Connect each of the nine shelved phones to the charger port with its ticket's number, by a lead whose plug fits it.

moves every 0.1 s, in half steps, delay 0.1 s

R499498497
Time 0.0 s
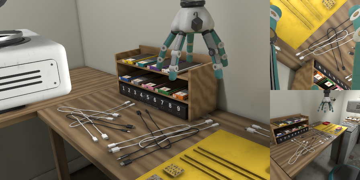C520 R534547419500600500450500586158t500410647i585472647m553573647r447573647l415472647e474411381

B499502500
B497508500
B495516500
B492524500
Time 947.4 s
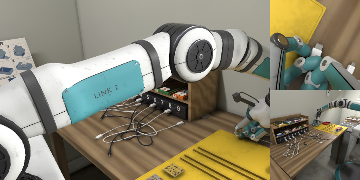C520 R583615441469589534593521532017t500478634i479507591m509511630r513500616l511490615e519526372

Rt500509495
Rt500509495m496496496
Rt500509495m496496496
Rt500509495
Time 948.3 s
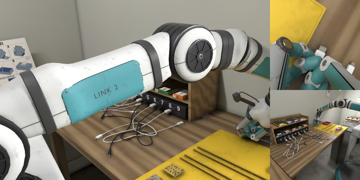C520 R583614441469589534593521532013t500487633i479507591m509514632r513501616l511490615e519526372

R498502499t500509494
R498504499
hold
R499504497
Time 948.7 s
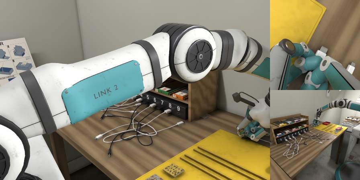C520 R583615441469589534593521532013t500488633i479507591m510515632r513501616l511490615e519526372

R497500496m497494496
R497492496
R499482497
R498472499
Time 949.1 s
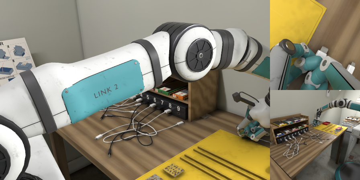C520 R583613441469589534593521531013t500489633i479507591m510516632r513501616l511490615e519525372

R498472499
R499482497
hold
hold
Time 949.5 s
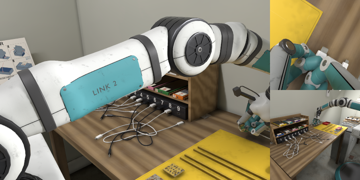C520 R583610441469589534593521532013t500489633i479507591m510516632r513501616l511490615e519523372

hold
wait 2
R482496499500502500500
R463496500501504498500
R442492502501506498500
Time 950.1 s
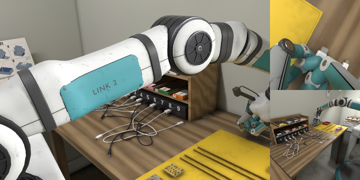C520 R582610441469589534593521531013t500489632i479507591m510516632r513501616l511490615e518521372

R428492501501508498500
R422492500501510498500
R421492502501510498500
R423492498500512500500
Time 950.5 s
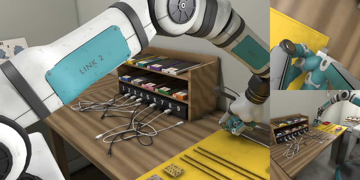C520 R566609442473589537595519524013t500489633i479507591m510517632r513501616l511490615e508499371

R423490494500512500500
R424488485500514500500
R425488479500516500500
R426492477500518500500
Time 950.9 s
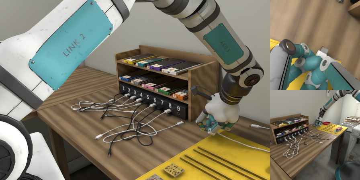C520 R549607441477589540597518514013t500489632i479507591m510517632r513501616l511490615e498485368

R427494475499518502500
R424496476499518502500
R424498476500518500500
R425498474500518500500
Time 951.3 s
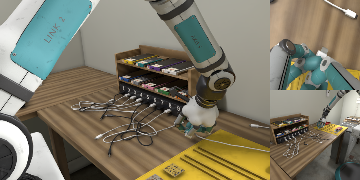C520 R533606436483589542598518500013t500489632i479507591m510517632r513501616l511490615e487475364

R429498476499518502500
R442498481499516502500
R458498486500510500500
R480498491
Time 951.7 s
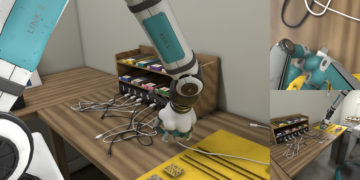C520 R520606432488589543598519489013t500490632i479507591m510517632r513501616l511490615e481470362

R493498496
hold
hold
R501498498502502501500
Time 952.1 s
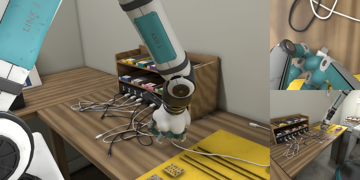C520 R517606431489589544597518487013t500489632i479507591m510517632r513501616l511490615e479469361

hold
R499498497500500500500
hold
hold
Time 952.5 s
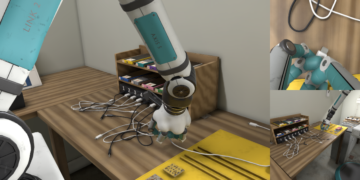C520 R517606431489589544597519486013t500489632i479507591m510517632r513501616l511490615e479469361

hold
hold
Re494506494
hold
R499496497e489510491
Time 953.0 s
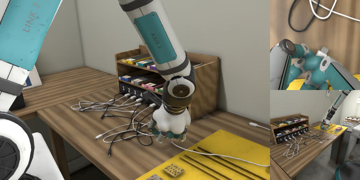C520 R517606431489589544597519486013t500490632i479507591m510517632r513501616l511490615e478470361

Re486512488
Re484516487
Re486516488
Re484518487
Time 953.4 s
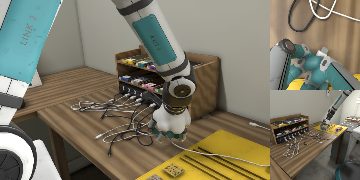C520 R517606431489589544597519486013t500490632i479507591m510517632r513501616l511490615e476472359

Re483520486
Re483522486
Re482524483
Re480526482
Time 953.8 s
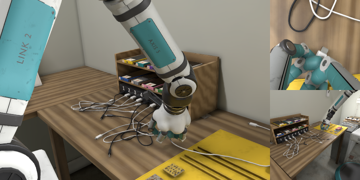C520 R517606431489589544597519486013t500489632i479507591m510517632r513501616l511490615e472476355

Re480528482
Re480528482
Re480530482
Re480532482
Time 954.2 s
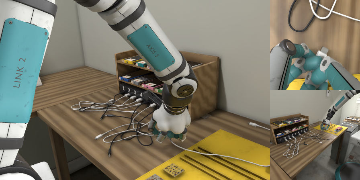C520 R517606431489589544597519486013t500489632i479507591m510517632r513501616l511490615e467484350

Re480532482
Re482532483
Re482532483
Re484534484
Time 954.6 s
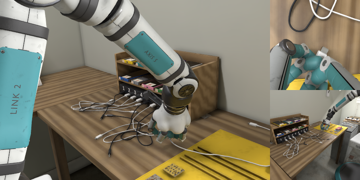C520 R517606431489589544597519486013t500490632i479507591m510517632r513501616l511490615e464490347

Re483534486
Re483534486
Re484536487
Re484536487
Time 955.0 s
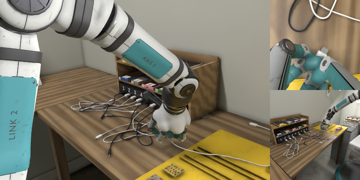C520 R517606431489589544597519486013t500490632i479507591m510517632r513501616l511490615e459499343

Re486536488
Re486536488
Re486536488
Re488536489
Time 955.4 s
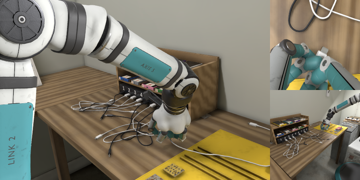C520 R517606431489589544597519486013t500489632i479507591m510517632r513501616l511490615e457505341

Re488536489
Re490538490
Re490538490
Re490538490
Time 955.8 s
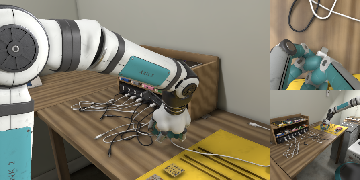C520 R517606431489589544597519486013t500489632i479507591m510517632r513501616l511490615e454513339

Re492532493
R499500497e494524494
Re496520495
Re497518496
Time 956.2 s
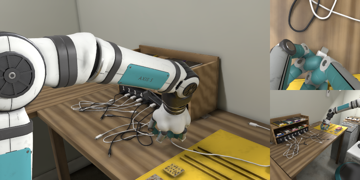C520 R517606431489589544597519486013t500490632i479507591m510517632r513501616l511490615e453520337

Re497516498
hold
Re498510499
hold
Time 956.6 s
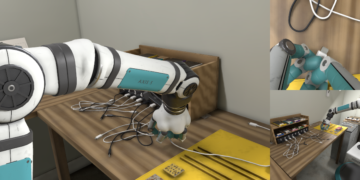C520 R517606431489589544597519486013t500490632i479507591m510517632r513501616l511490615e452524336

hold
hold
hold
Rm497493496
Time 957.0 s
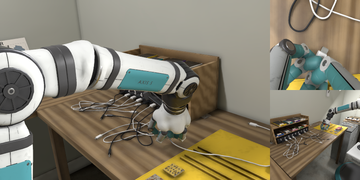C520 R517606431489589544597519486013t500489632i479507591m510517632r513501616l511490615e452525336

hold
hold
R499504502500504500500
R499510506500508500500
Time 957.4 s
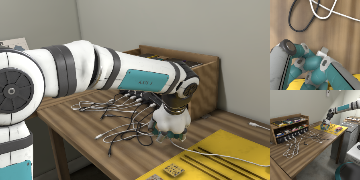C520 R517606431489589544597519486013t500489632i479507591m510517633r513501616l511490615e452525336

R496508511501516498500
R493504517501524498500
R490502522502530501500
R491500525502532501500
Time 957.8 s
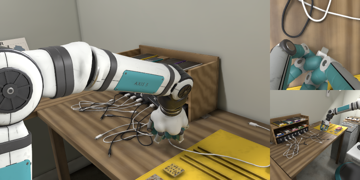C520 R516608434495589545595518475013t500490632i479507591m510517633r513501616l511490615e451524336

R491498525501530498500
R490498522501530498500
R491500525500532500500
R494500527500532500500
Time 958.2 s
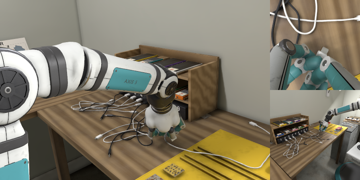C520 R514608440507589545585518451013t500490632i479507591m510517633r513501616l511490615e449524336

R507500536502530501500
R519498547502528501500
R531498556500528500500
R533498560500528500500
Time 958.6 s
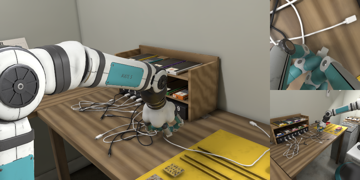C520 R517608450516589542572519433013t500490632i479507591m510517633r513501616l511490615e453526343

R531500552501524498500
R523500536501518498500
R513498518503512499500
R503496506
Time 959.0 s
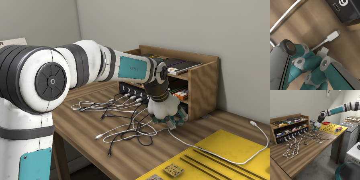C520 R523609460523589539560518422013t500489632i479507591m510517633r513501616l511490615e458528351

R500496500
hold
hold
R505498503498502499500
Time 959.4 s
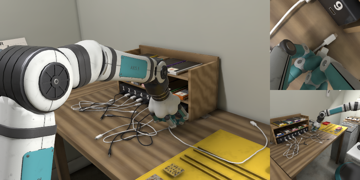C520 R524609461524589539559519421013t500490632i479507591m510517633r513501616l511490615e458528351

R514500512497504498500
R524506523496506495500
R532506529496508495500
R526508524496508495500
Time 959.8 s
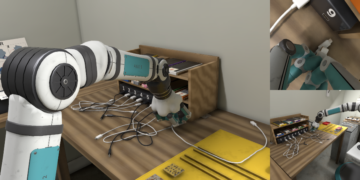C520 R529610466528589535556515418013t500490632i479507591m510517633r513501616l511490615e461531358

R514510512
R505508503499502497500
R503506499
R499504497
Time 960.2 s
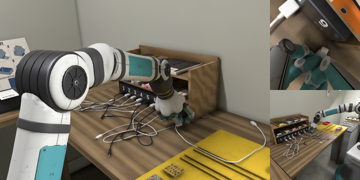C520 R531612468530589533554513417013t500490632i479507591m510517633r513501616l511490615e462532361

hold
R499498497
hold
hold
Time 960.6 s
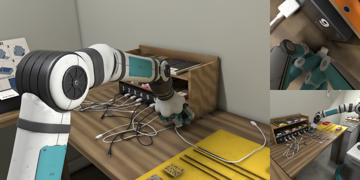C520 R531613468530589533554513417013t500489632i479507591m510517633r513501616l511490615e462532361

Ri501500502r500498499l501502499
Rt500504497m498496498
hold
Rr500498499l501502499
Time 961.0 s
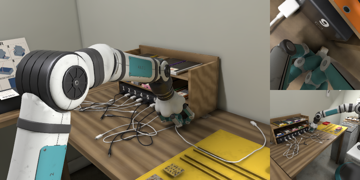C520 R531613468530589533554513417013t500489633i479507591m510517633r514501617l511490616e462532361

hold
hold
Rt500499500m500501500
Rm502500500
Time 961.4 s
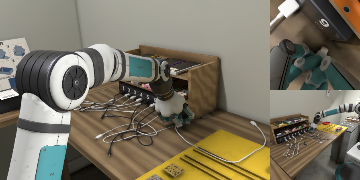C520 R531613468530589533554513417013t500490633i479507591m510517633r514502617l511490616e462532361

Rm502501501
Rt500499500m502501501
Rm502501501
Rt500499500l501502499
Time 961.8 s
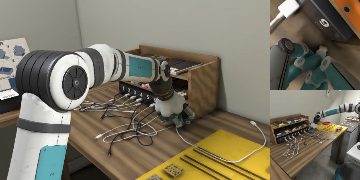C520 R531613468530589533554513417016t500488633i480507591m512518634r514502617l511489616e462532361

Rt500499500m502501501
Rt500499500
Rt500499500m501501501
Rt500499500m501501501
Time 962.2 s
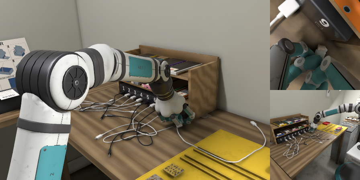C520 R531613468530589533554513417018t500486634i480507592m513519634r514502617l511489616e462532361

Rm501501501
Rt500499500
hold
Rt500499500
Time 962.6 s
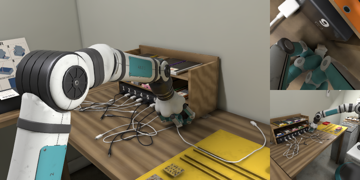C520 R531613468530589533554513417019t500485634i480507592m514520635r514502617l511489616e462532361

hold
Rt500487504m503504506r497486486l506513486
R499490497t500480505r497485484l506515484
R497482496t500480504m503504505r497485483l506514484
R493476492503500499500m504505505l506514484
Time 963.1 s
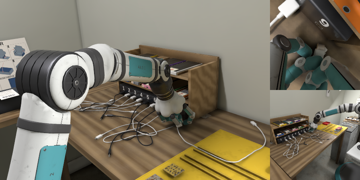C520 R531612467530589533554513417032t500470638i479507591m517523641r513501616l511490615e462532360

R488474484504502497500m504505505r497485483l506514484
R481478476504504493500m504505504
R477484471506506490500m502503502l506514484
R479488472505504491500
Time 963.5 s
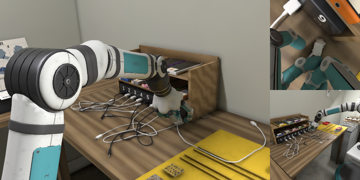C520 R528607464534587535553513416042t500462639i479507591m521529646r513501616l511490615e458529354

R485492478503502495500
R492496489502502497500t500499500
hold
Rt500499500
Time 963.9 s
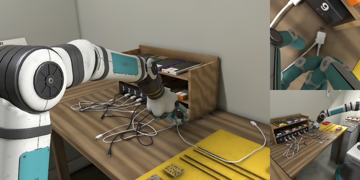C520 R525606460538585536552513415043t500462639i479507590m522530646r513501616l511490615e455527350

Rt500500501
R499498497t500492502m494491500
Rt500513500m494492502
Rt500523499m494491501
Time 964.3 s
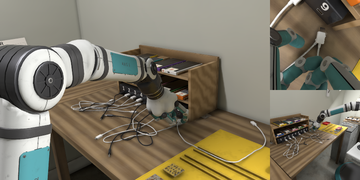C520 R525606461538585536552513415042t500458640i479507590m519526647r513501616l511490615e455527350

Rt500523499m494492499
Rt500512501m495494499
Rt500503502m497496499
Rt500499503
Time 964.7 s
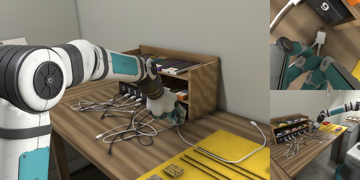C520 R525606461538585536552513415019t500482641i479507590m512517647r513501616l511490615e455527350

Rt500498502
Rt500498502
Rt500498502
Rt500497502
Rt500497502
hold
Rt500488501m501501500
Rt500487501
hold
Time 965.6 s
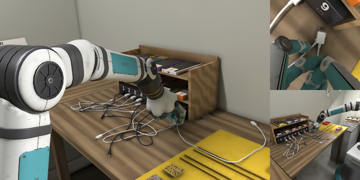C520 R525606461538585536552513415026t500472646i479507590m512517647r513501616l511490615e455527350

Rt500496500
hold
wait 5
Rt500512500m499499500
hold
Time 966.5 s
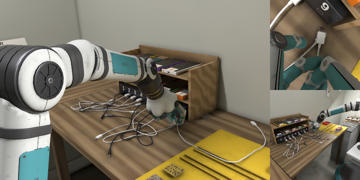C520 R525606461538585536552513415029t500467646i479507590m513517647r513501616l511490615e455527350

hold
Rt500503500
hold
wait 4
R503500499500494500500t500502499r499495496l502504496
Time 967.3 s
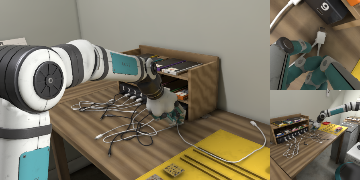C520 R525606461538585536552513415022t500476646i479507590m512517647r513501616l511490615e455527350

R508502502501488498500
R512504502502480497500
R514506503502476497500t500501499r499496496l502504496
R516506504502476497500
